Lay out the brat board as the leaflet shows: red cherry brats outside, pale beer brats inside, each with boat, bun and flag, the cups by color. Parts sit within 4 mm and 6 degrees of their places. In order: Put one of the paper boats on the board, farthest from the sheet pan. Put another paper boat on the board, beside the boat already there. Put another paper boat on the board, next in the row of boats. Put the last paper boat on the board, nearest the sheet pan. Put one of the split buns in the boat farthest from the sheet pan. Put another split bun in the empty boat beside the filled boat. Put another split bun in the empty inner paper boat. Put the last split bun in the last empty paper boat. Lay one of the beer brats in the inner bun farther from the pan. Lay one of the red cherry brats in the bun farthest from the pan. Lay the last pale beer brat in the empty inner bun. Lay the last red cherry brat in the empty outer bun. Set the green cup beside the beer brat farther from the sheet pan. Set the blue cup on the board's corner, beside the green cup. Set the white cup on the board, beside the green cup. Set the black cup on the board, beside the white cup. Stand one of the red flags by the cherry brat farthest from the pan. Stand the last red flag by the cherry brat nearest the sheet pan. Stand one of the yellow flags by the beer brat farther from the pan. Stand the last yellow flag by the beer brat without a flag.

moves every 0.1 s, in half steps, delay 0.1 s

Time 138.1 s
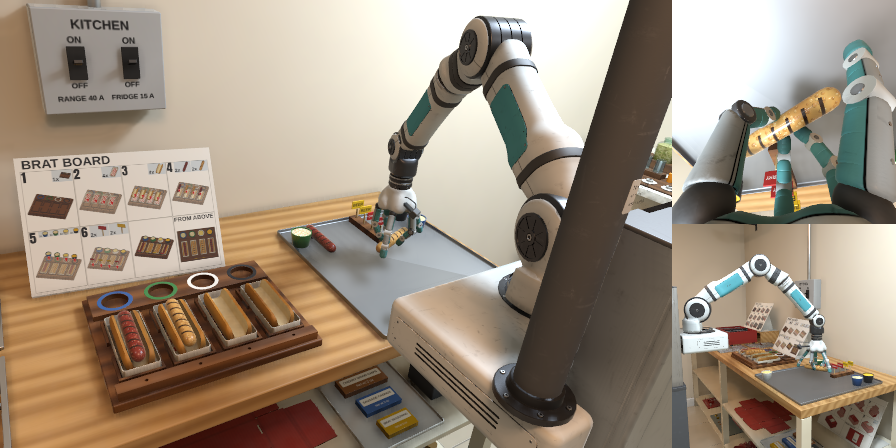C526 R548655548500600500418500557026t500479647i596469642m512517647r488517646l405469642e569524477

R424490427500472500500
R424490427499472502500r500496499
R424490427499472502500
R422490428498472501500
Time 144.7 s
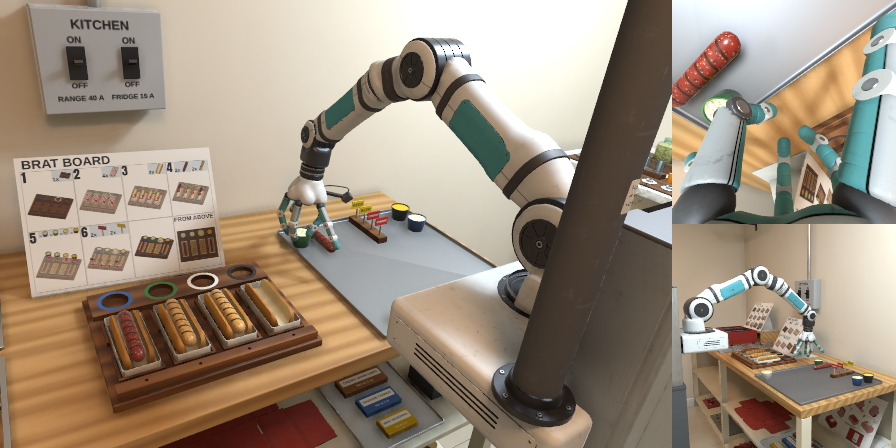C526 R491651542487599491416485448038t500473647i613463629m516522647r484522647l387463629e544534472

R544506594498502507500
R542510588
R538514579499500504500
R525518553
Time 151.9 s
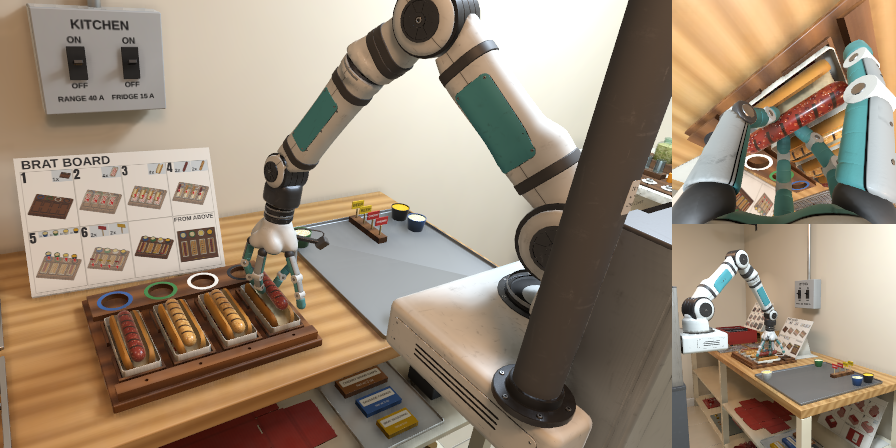C526 R476652480489599493416487448027t500479647i596469642m513517648r487517647l404469642e536513445

Rt500499500m500501500r500501500
Rm501501500r499501500
Rt500499500
Rt500499500m501501500r499501500
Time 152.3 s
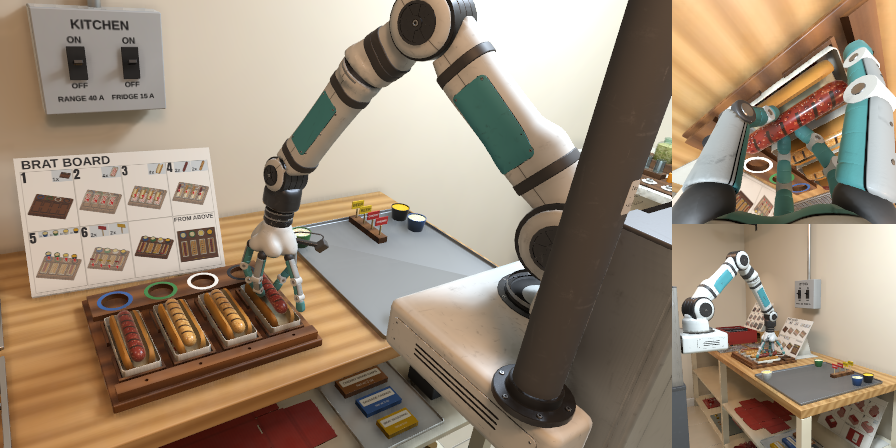C526 R476653480489599493416487448029t500477647i596469642m513518647r487518647l404469642e536513445

Rt500496500i508497495m502503500r498503500l492497495
Rt500498500i512496492l489496493
Ri512496491l487496491
Ri508497493l492497493
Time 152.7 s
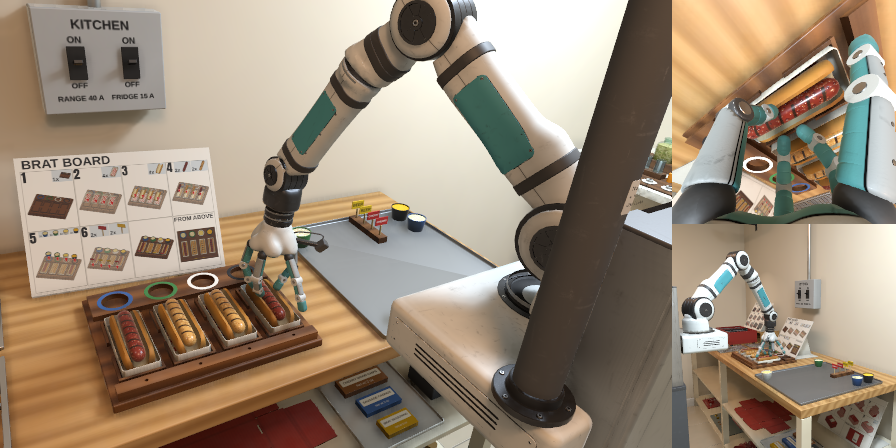C526 R476653480489599493416487448034t500475647i602467638m515520647r485520647l398467638e536513445

hold
Rl498499498
hold
hold
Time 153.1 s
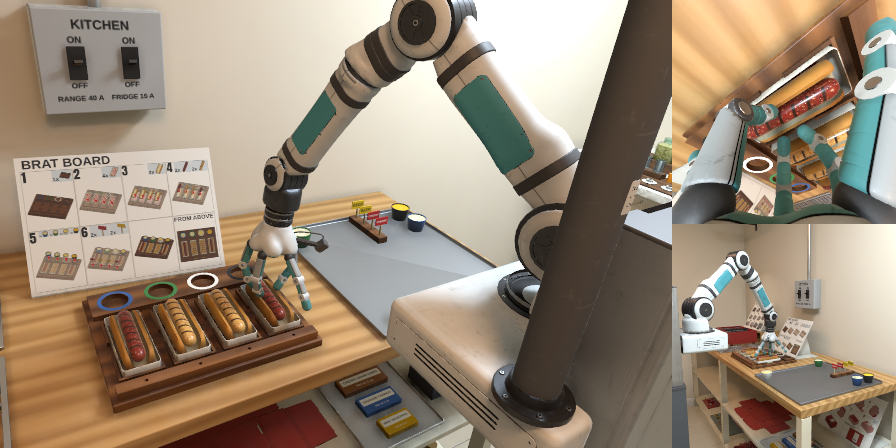C526 R476653480489599493416487448035t500475647i610464631m516521647r485521647l390464631e536513445

R502482499t500501500m499499500r501499500
R504468505t500499499m500500499r500500499
R508462529500506500500t500495499i502500499m502503499r498503499l499500499
R513468557499512498500t500492500m504506500r495507500
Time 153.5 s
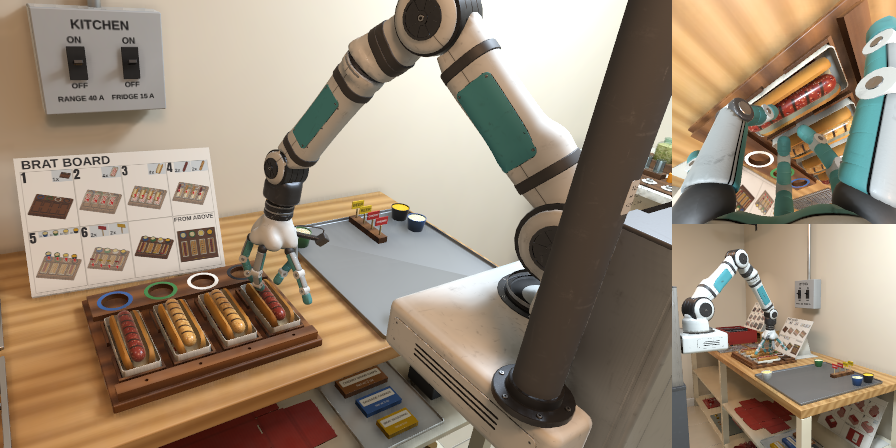C526 R476649481489599493416487448035t500475647i610464631m515520647r485520646l389464631e538512444

R516480583499520498500t500490500i502500499m506509500r494509500l498499498
R519492601501528498500t500489500m506510500r493510500
R521500608501532496500t500490500m506509500r494509500
R521502606501532496500
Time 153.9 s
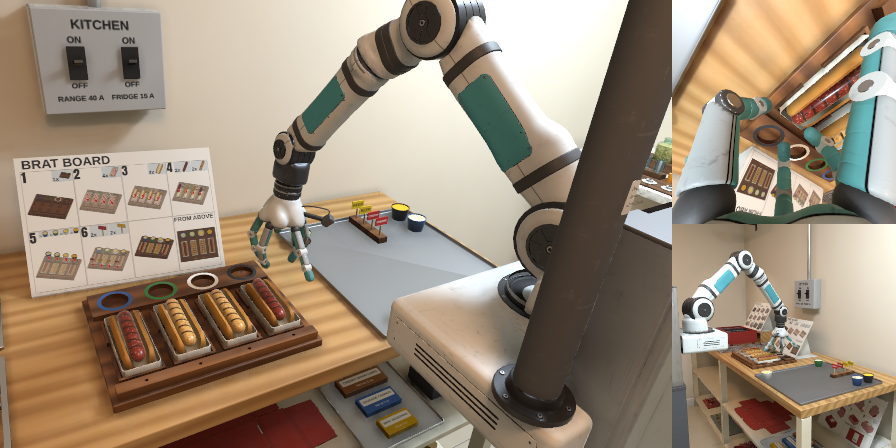C526 R480646504490599495406489467062t500461646i612464630m522531647r477531646l388463629e540515453

R521504606503532497500i501499499
R521502606503532497500
R522502606503530497500
R521504608504530499500
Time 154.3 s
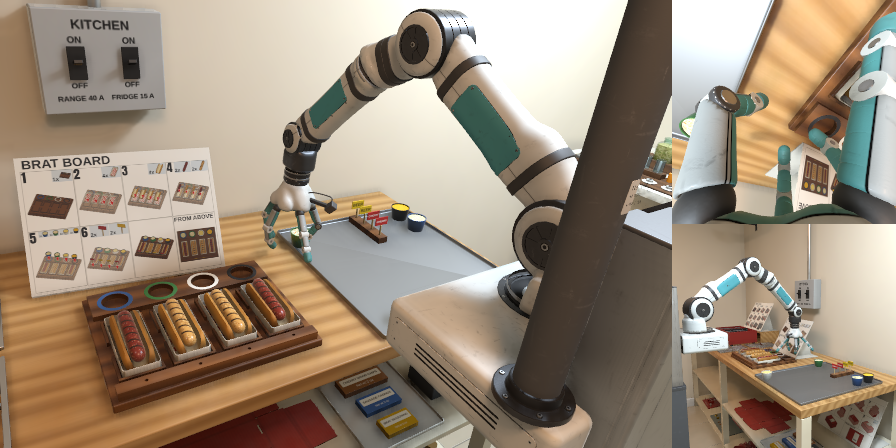C526 R483647524492600498401491487069t500458647i612463630m525534647r475534646l388463629e541522461

R521504608504532499500
R521504606502532499500
R521508600504530499500
R518512588504526499500
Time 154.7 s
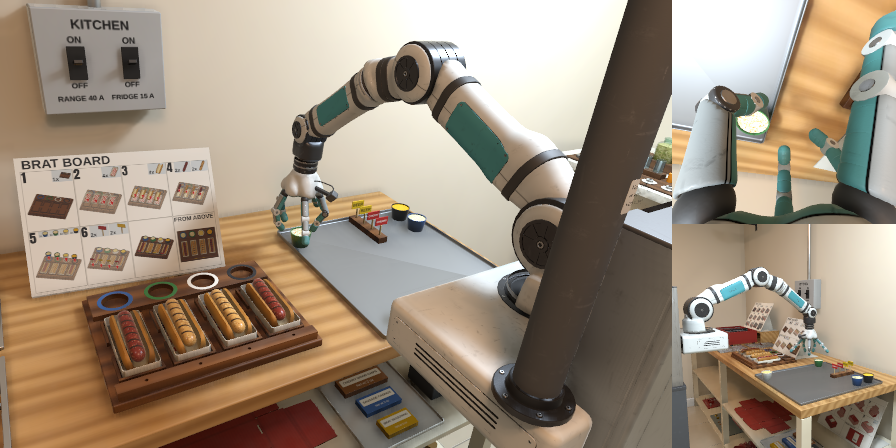C526 R488648551493600502401493514069t500458647i613463629m525534647r475535646l388463629e543539474

R512516561502518499500
R509518535502508499500
R504512514
hold
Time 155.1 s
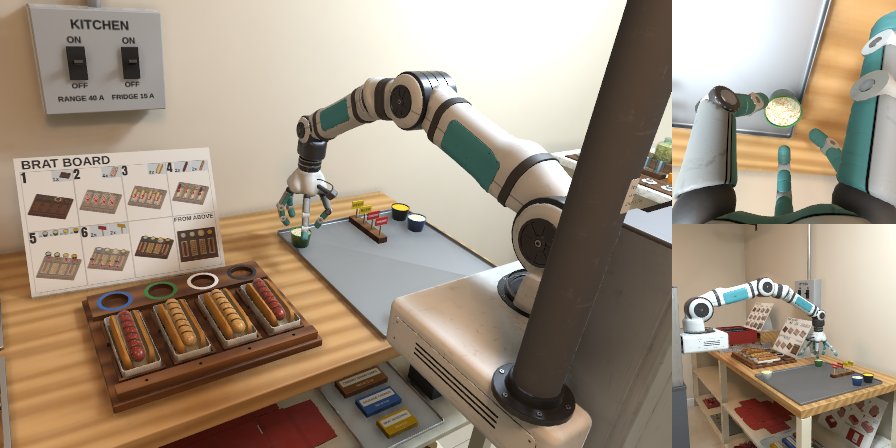C526 R490652561494600503403493522069t500458647i613463629m525534647r475535646l388463629e543548478

hold
hold
R501510498500502500500
R501524498
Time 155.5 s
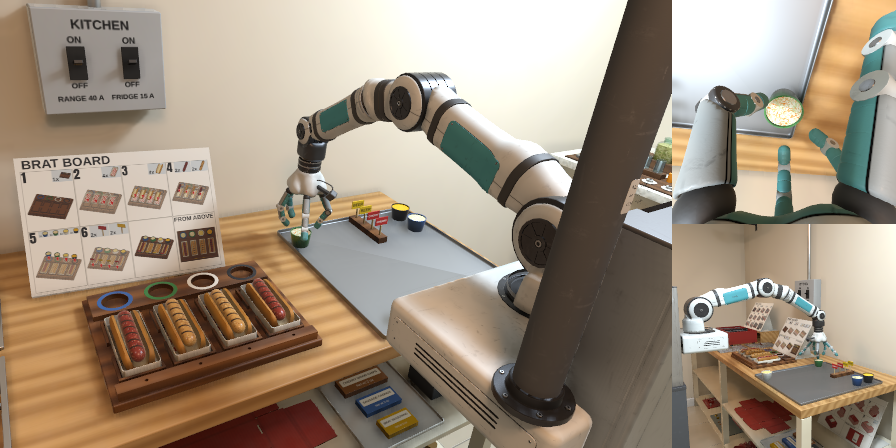C526 R490652561494600503403493522069t500458647i613463629m525534647r475535646l388463629e543549479

R501534498
R502534499501500502500
R502530499
R504524499
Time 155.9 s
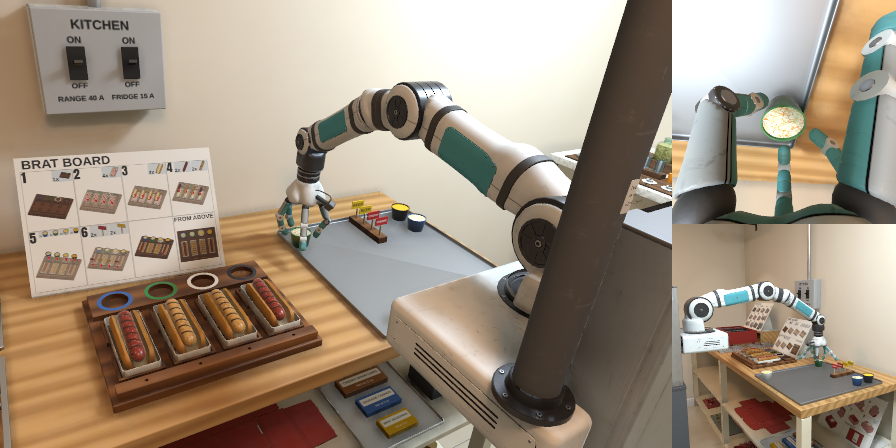C526 R489660561493600503403493523069t500458647i613463629m525534647r475535646l388463629e542553480

R503512497
hold
hold
Rt500502500m499498500r501499500
Rt500505500m497495500r503496500
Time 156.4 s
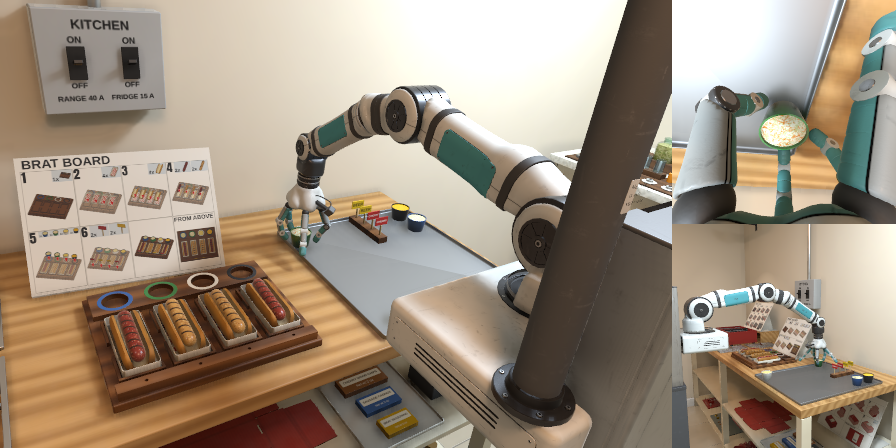C526 R490663560493600503403493523069t500458647i613463629m525534647r475535646l388463629e542555480

Rt500509500m495493500r505493500
Rt500510500m494491500r506491500
Rt500511500m493491500r506491500
Rt500501499m499499499r500499499
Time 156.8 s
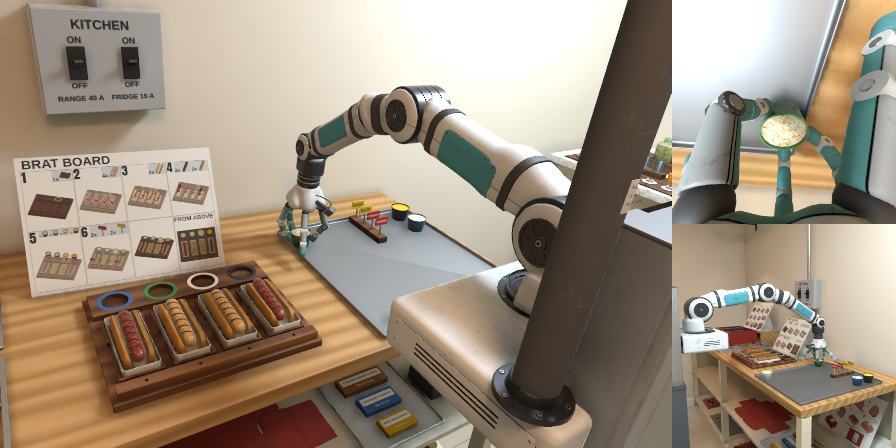C526 R490663560493600503403493523051t500467647i613463629m520527647r480528647l388463629e542555480

Rt500504497i498501502m498497497r501498498l503501503
Rt500505497i495502505r502497498l506502505
Rt500507498i493503506m497496498r503496498
Ri493502506r503496499l506502505
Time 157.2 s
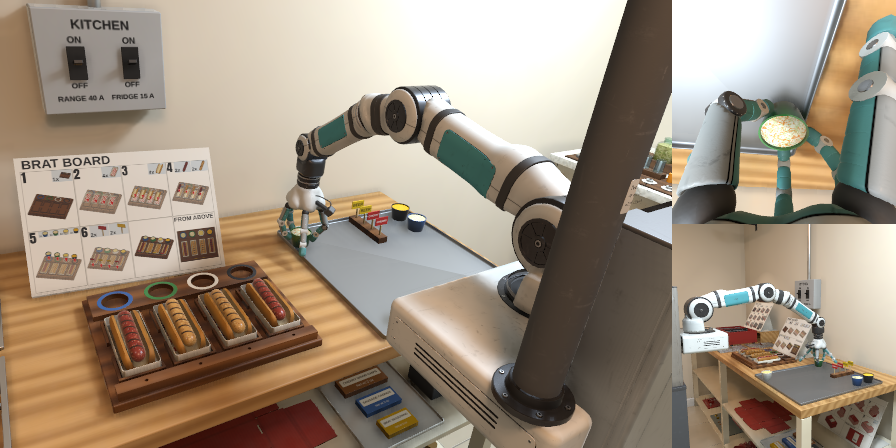C526 R490663560493600503403493523051t500467646i610464632m519527646r480528646l391464633e542555480

Ri494502505l506502505
Ri494502504l506502505
Rt500505498i497501502l506502504
R502494499
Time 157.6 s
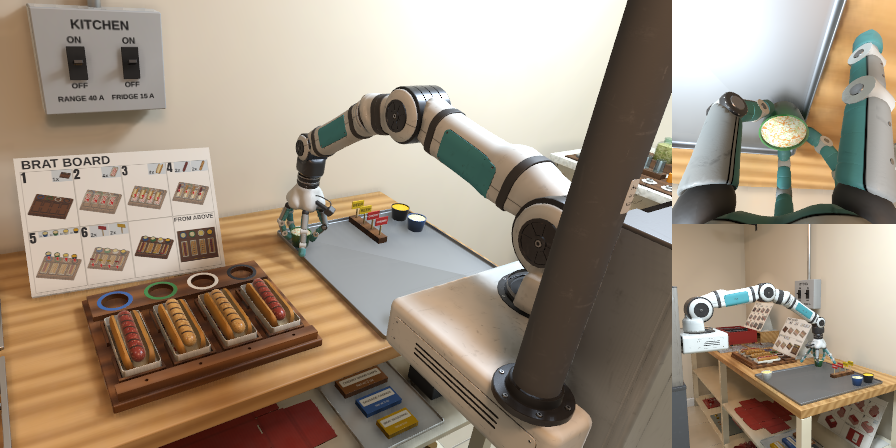C526 R490663560493600503403493523050t500468646i601467639m519527646r480528646l399467639e542555480

R502482499i497501502l503501502
R499468496i496501503l504502502
R487458481
R469458463
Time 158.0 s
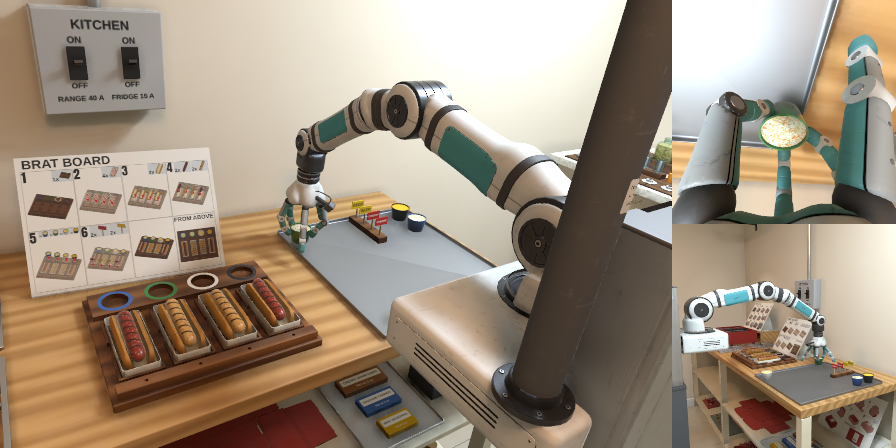C526 R489658560493600503403493523050t500468646i599468640m519527646r480528646l403469641e542553479

R449468441i501500499m497496499l503501501
R435480427
R429488420
R428492418i499500501
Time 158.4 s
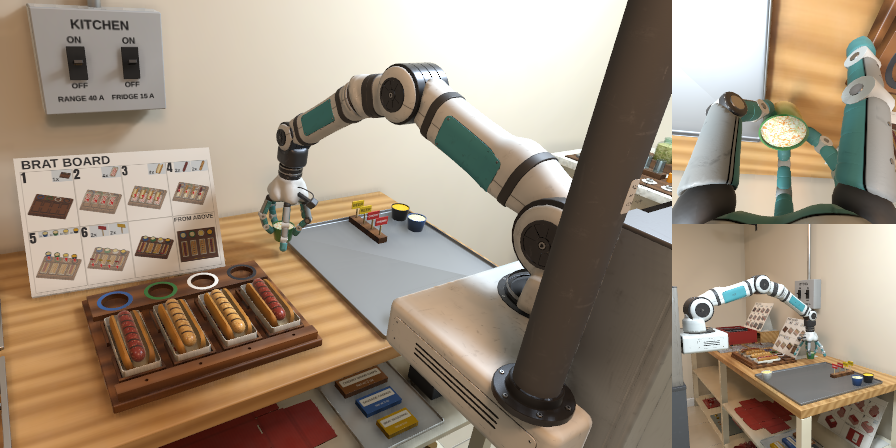C526 R476653546493600504403493523050t500468646i599468640m519527646r480528646l407470643e537544473

R429492420i497501502
R429492420500500500500i498500501
R429492420i501500499
R427492420i501500499
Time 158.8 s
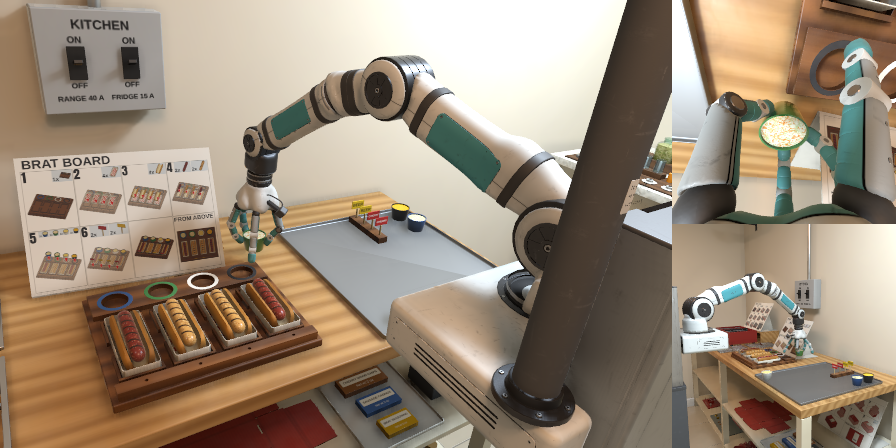C526 R458652527494600504403493523050t500468646i597468641m519527647r480528646l407470643e528541462

R429492420i499500500
R429492420
R429492420i497501502r503495498
R429492420
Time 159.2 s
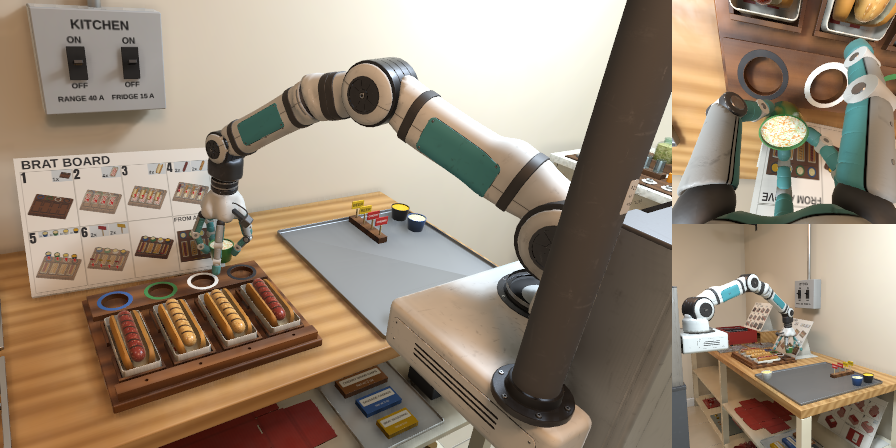C526 R441651509494600504403493523050t500468646i596469642m519527647r480528646l407470643e520542454

R429494420
R429494420
R433498423
R440502431
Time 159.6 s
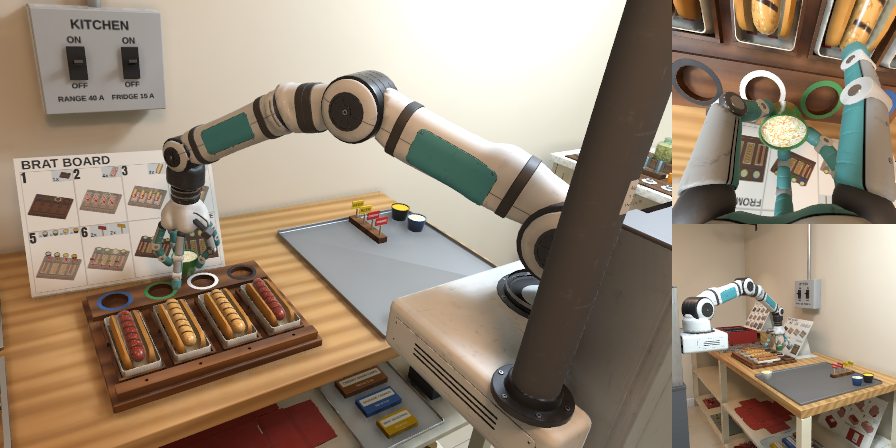C526 R425650492494600504403493523050t500467646i594469643m519527646r480527646l407470643e512548445

R458510453
R479514475
R493508489
R501500496
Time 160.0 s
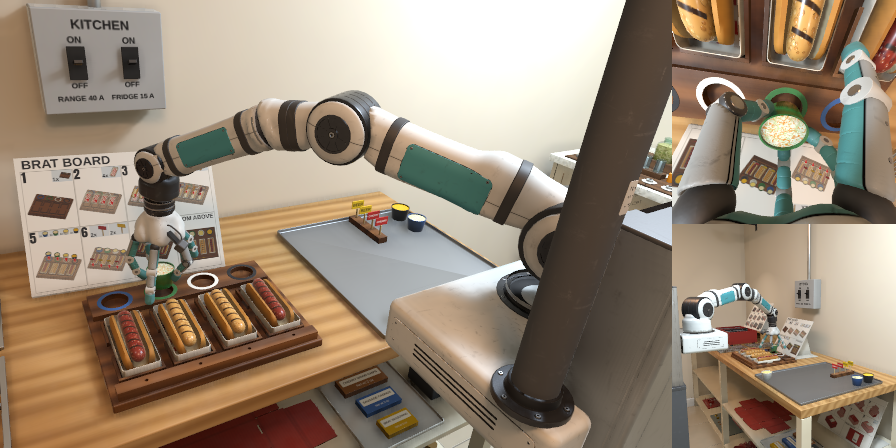C526 R418653485494600504403493523050t500467646i594469643m519527646r480527646l407470643e509553443

hold
hold
R502504499
R501514498
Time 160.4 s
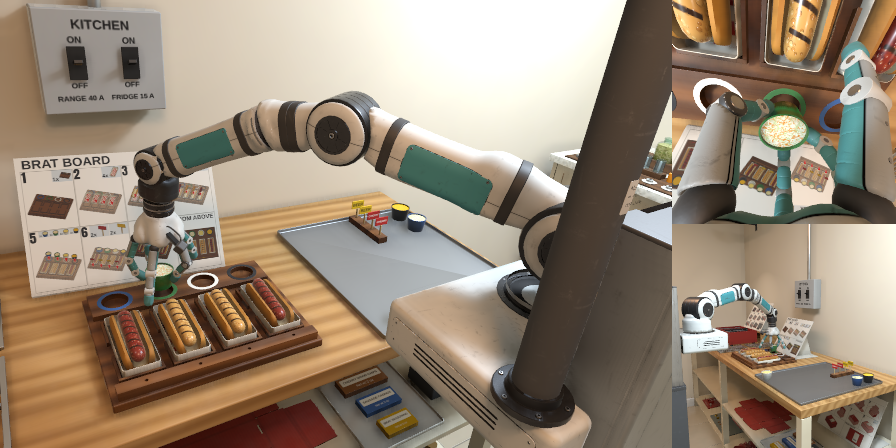C526 R418653484494600504403493523050t500467646i594469643m519527646r480527646l407470643e509553442

R503518497
R504518499
R504516499
R504510499t500504499m498497499r503497499
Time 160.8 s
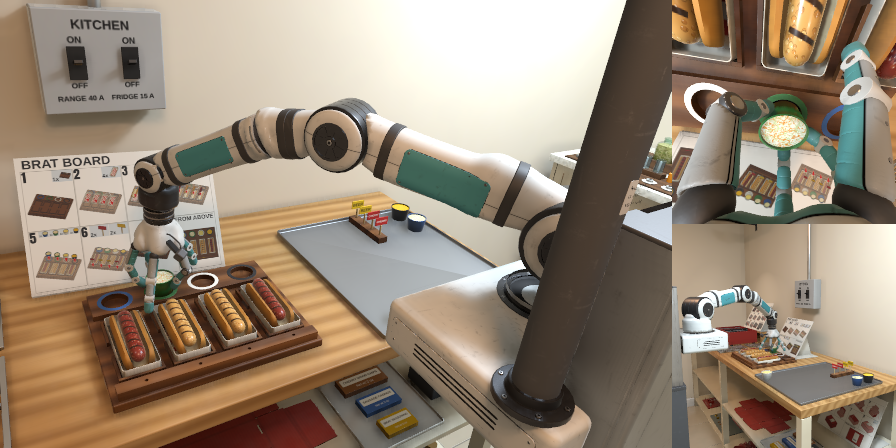C526 R418658484494600504403493523050t500467646i594469643m519527646r480527646l407470643e508557443

R502502499500500500500t500501500m499499500r501499500
Rt500499500m500501500r499500500
R504498499m500501500r499500500
Rm501501500r499501500
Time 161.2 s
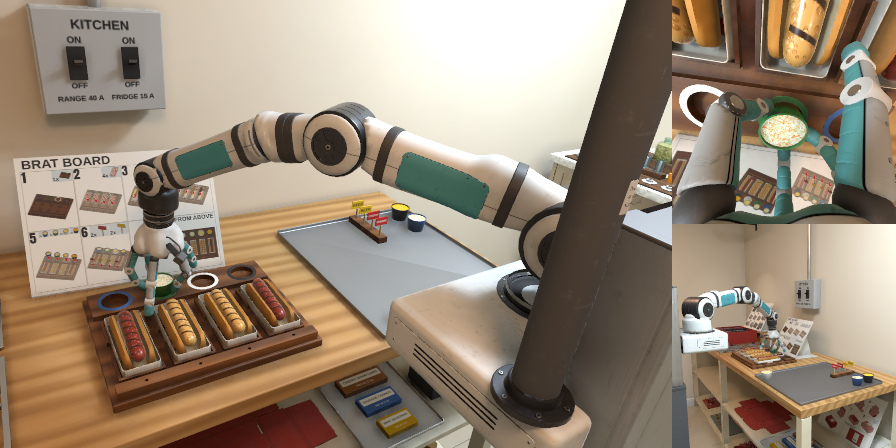C526 R418659484494600504403493523052t500466647i594469643m520528647r479528647l407470643e508558443

Rt500499500m501501500
Rt500496500i501500499m502503500r498503500l499500499
Rt500494500i507498496m503504500r497505500l493498496
Ri512496492m503504500r498504500l490496494
Ri512496492r499502500l486495491
Ri510496491
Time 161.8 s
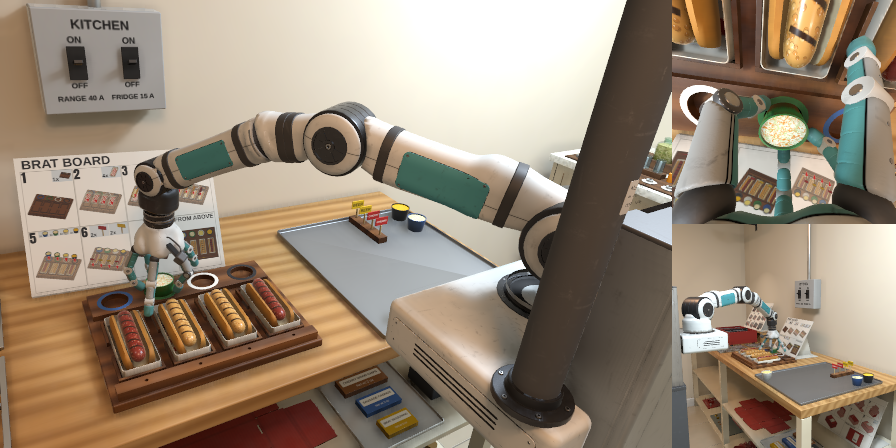C526 R418659484494600504403493523063t500460647i601467639m522532647r476532647l402468640e508558443

Ri506498495l493498495
Rl494498496
Ri506498494l495499496
Ri504499496l497499497
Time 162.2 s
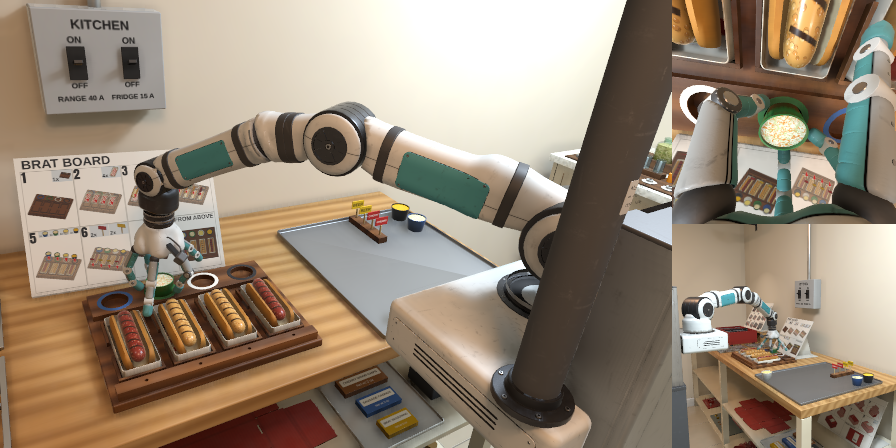C526 R418659484494600504403493523065t500460647i609465633m523533647r476533647l391464632e508558443

Ri503499497
hold
R502494499m500499500
R502482499i504499497l499500500
R506468500t500499500m501501500r499501500
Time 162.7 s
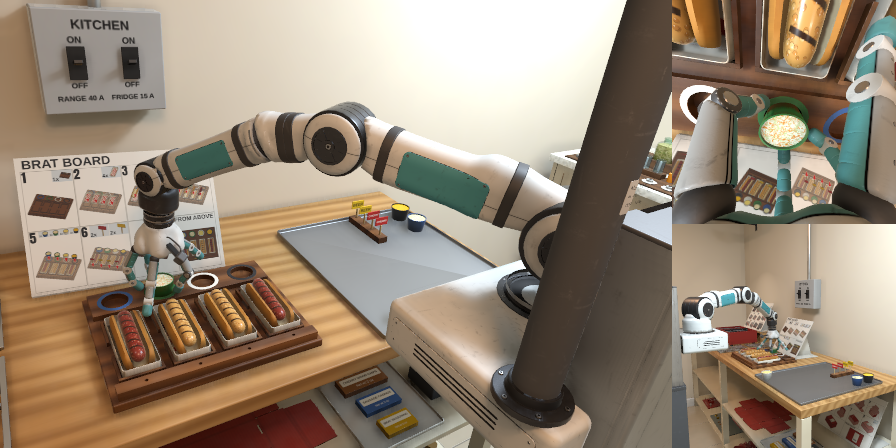C526 R418659484494600504403493523065t500460647i610464631m523533647r476533647l388464629e508558443

R519452509t500498500i502500498m501502500r499502500
R535444524500502500500
R559454542501506502500
R579472555502508501500
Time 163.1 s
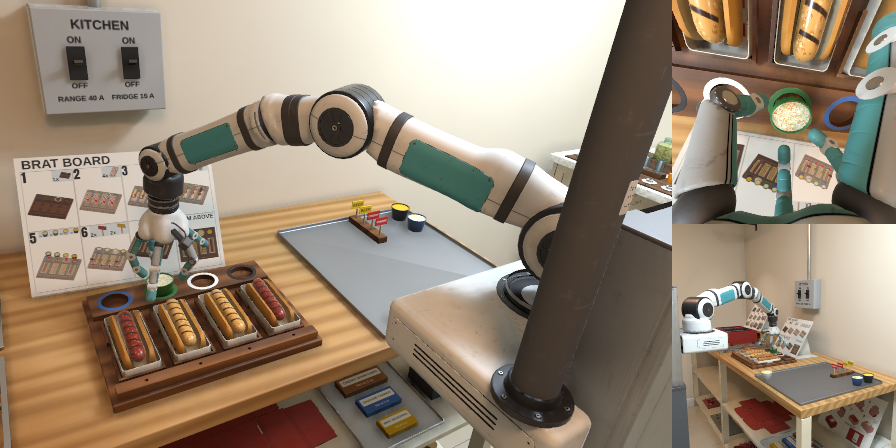C526 R423649488494600504403493524068t500458647i613464629m524534647r475534647l387464629e513545444

R589484561502508499500
R590492563502508499500
R590496563502508501500
R590496563502508501500
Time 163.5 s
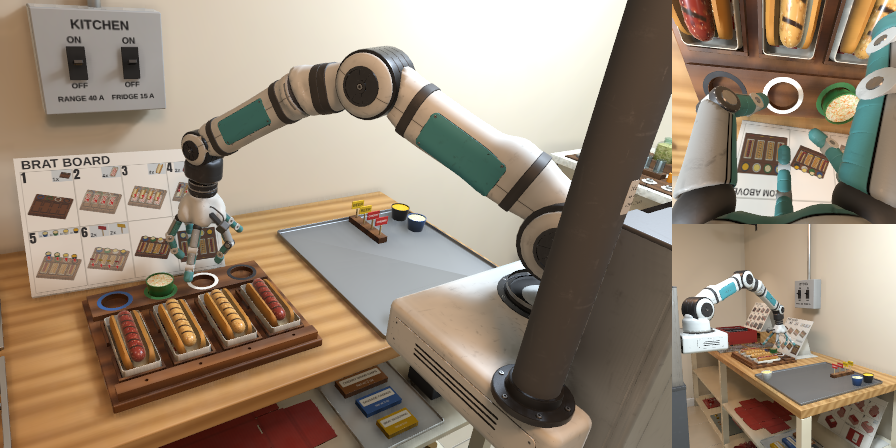C526 R439646500493600506405492529068t500458647i613464629m525534647r475535647l387464629e520535449

R590496563502508501500
R590498563502508501500
R591496562502508499500
R590496563502510499500
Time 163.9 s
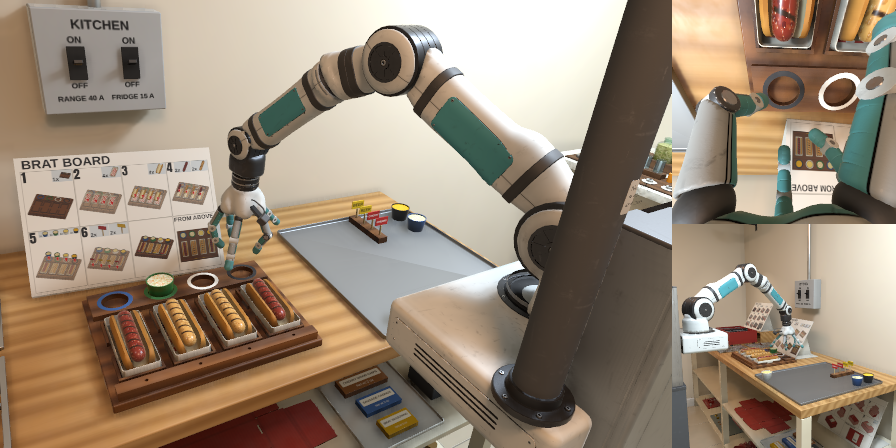C526 R461646516492599508407490535068t500458647i613464629m525534647r475535647l387464629e532526456

R590496563502510501500
R590496563502508501500
R590496563501508502500
R590496563501508502500
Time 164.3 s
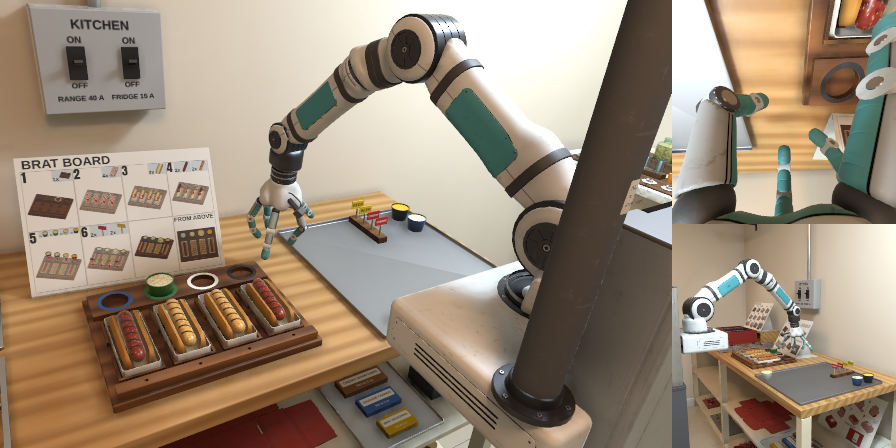C526 R480646530491599510410488541068t500458647i613464629m525534647r475535647l387464629e541523462

R590498563502508501500
R589498561502508501500
R589496561502508501500
R590496563502508501500
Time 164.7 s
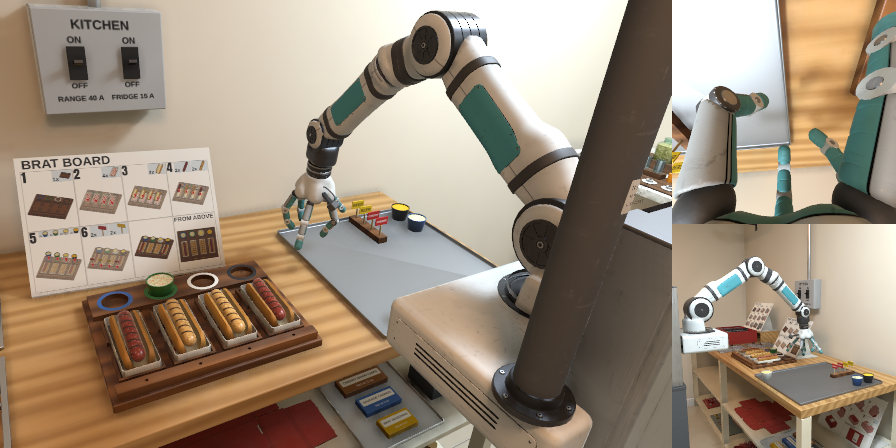C526 R500646544490599511413486546068t500458647i613464629m525534647r475535647l387464629e550523468

R590498565502508501500
R590498563502508501500
R589496561502510501500
R588496563502510501500
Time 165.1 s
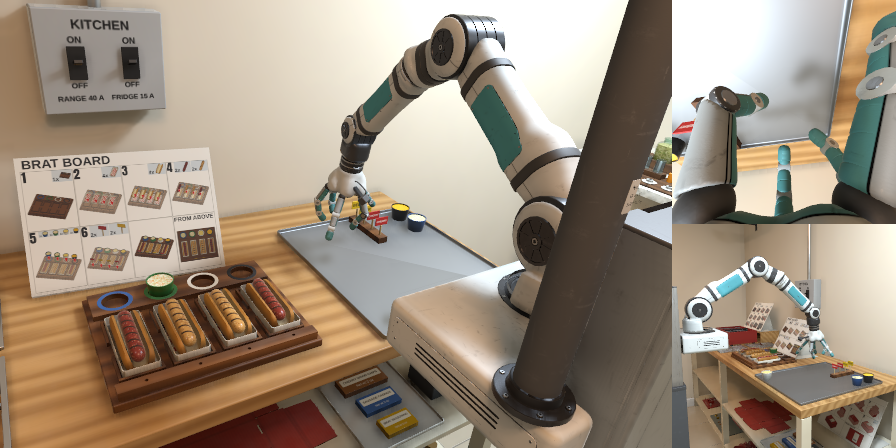C526 R517645556490599513415485551068t500458647i613464629m525534647r475535647l387464629e557524473

R588498563502508501500
R590498563502508501500
R589496561502508501500
R589496561502508501500
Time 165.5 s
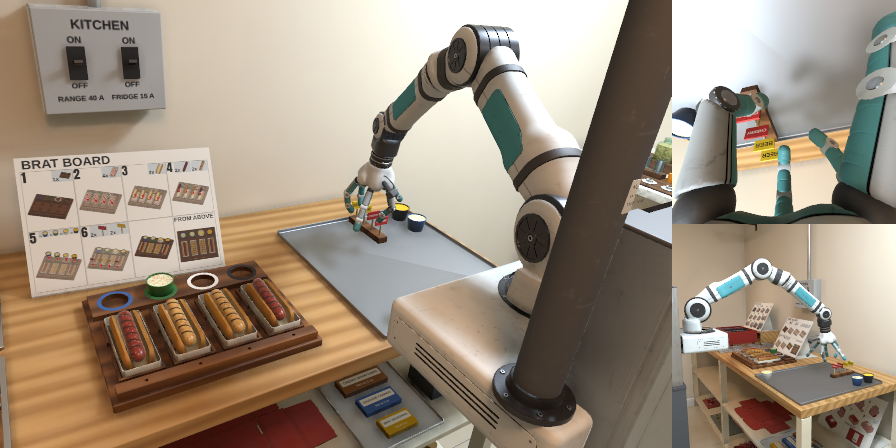C526 R536645571489598515419483556068t500458647i613464629m525534647r475535647l387464629e567528479

R588496563502508501500
R588498563503508503500
R587500561503508503500
R587502559502508501500
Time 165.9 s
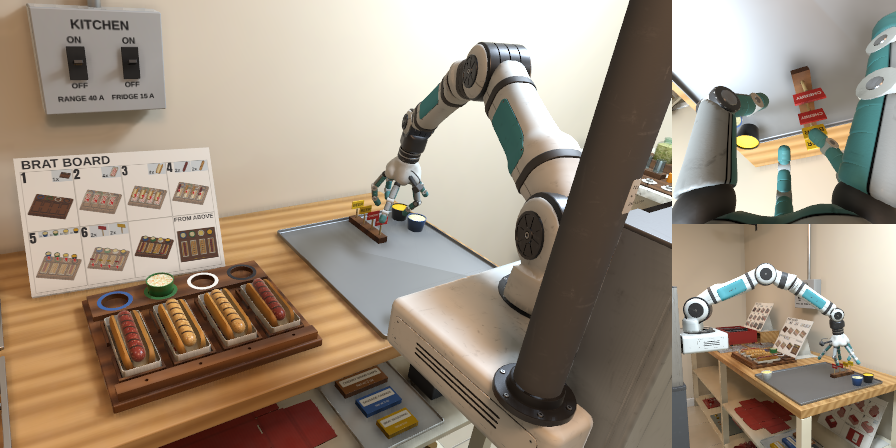C526 R555645585488598516423481561068t500458647i613464629m525534647r475535647l387464629e576536485

R579512555502508501500
R569524548502508501500
R545530529
R520528513502502499500
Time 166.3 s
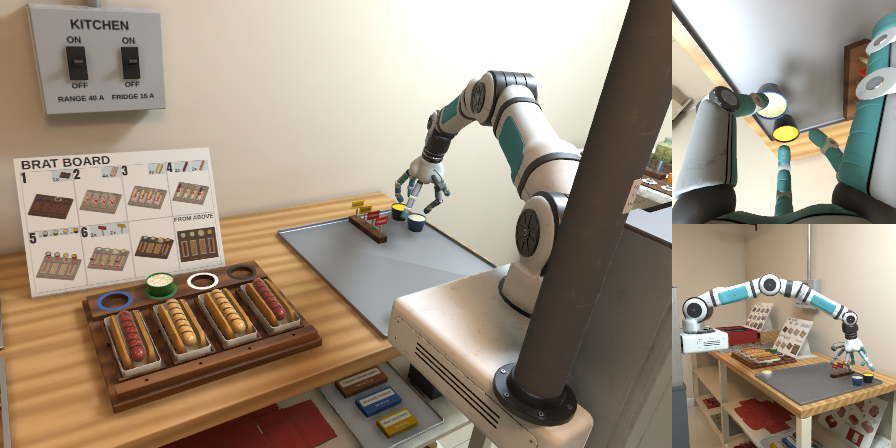C526 R573648597488598518427479565068t500458647i613464629m525534647r475535647l387464629e584549491

R505514503
hold
hold
hold
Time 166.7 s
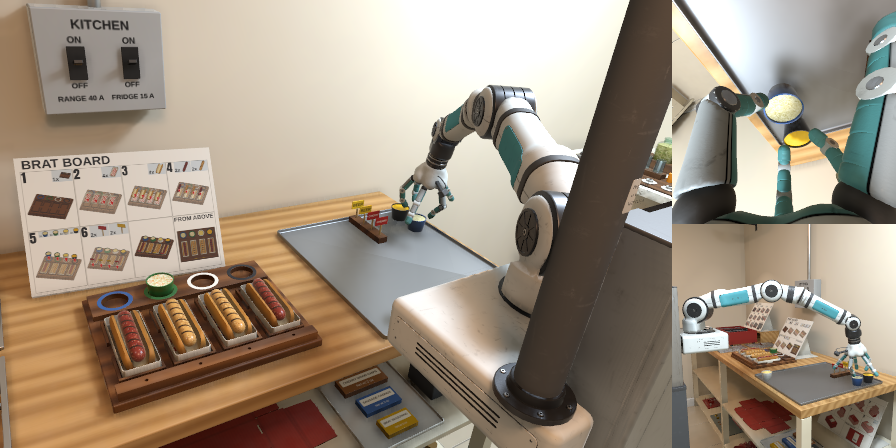C526 R575652599488598518428479566068t500458647i613464629m525534647r475535647l387464629e585554492

hold
hold
R499498496
R496498495
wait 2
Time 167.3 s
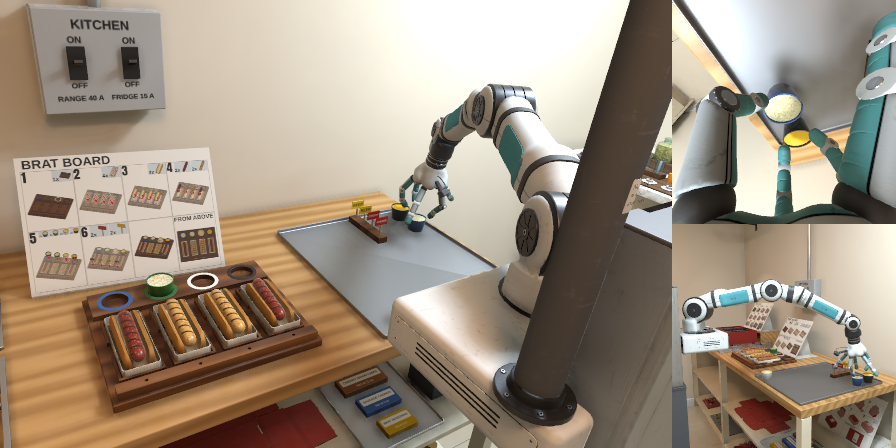C526 R575652599488598519428479566068t500458647i613464629m525534647r475535647l387464629e585553492

hold
R501510498
R501524496
R501534496
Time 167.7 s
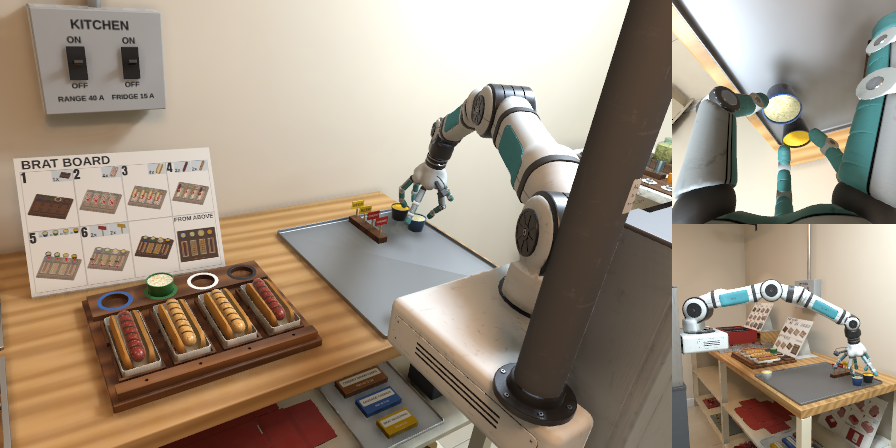C526 R575653599488598519428479566068t500458647i613464629m525534647r475535647l387464629e585554492

R499536498502502501500
R499532498
R499522498500500500500
R501510496
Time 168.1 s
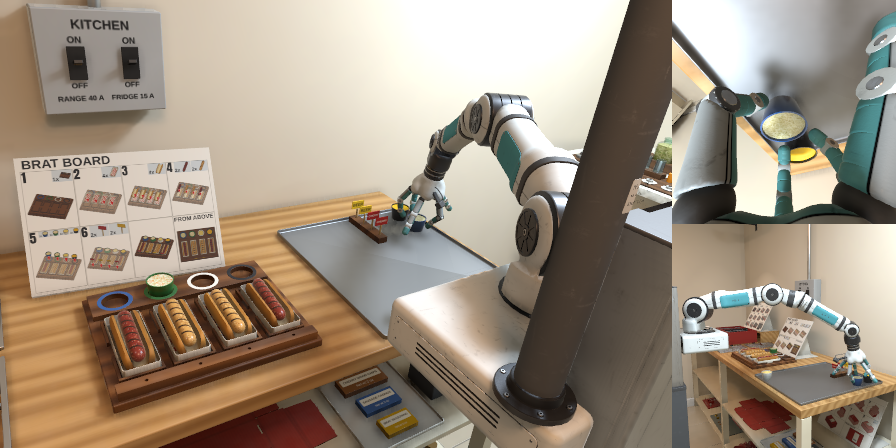C526 R575661599488597519428478566068t500458647i613464629m525534647r475535647l387464629e585558493

hold
R499496498
Rt500502500m499498500r501498500
Rt500506500m497495500r503495500
